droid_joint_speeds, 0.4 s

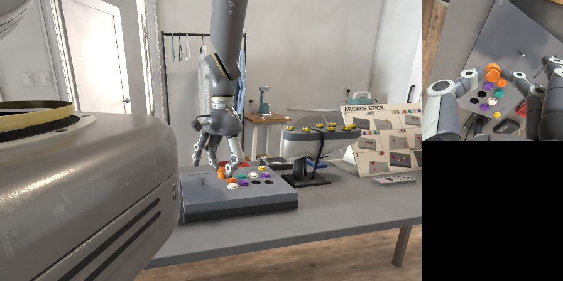R joints 22 42 28 113 -44 39 -42, 554 11 134, 0 0 -100, 50 87 0, 28, tips 0 -27 175, 30 94 177, 0 24 177, -30 96 176. Torso joints 851. Base. Camera 10 -178 377, 89 37 -27, 38 -93 -2

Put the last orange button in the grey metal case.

[0.18, 0.25, -0.01, -0.53, 0.00, 0.31, -0.44, 0.92, 0.000, 0.000, 0.000, 0.000, 0.000, 0.000, 0.000, 0.000, 0.000, 0.000, 0.000, 0.000, 0.000, 0.000, 0.000, 0.000]
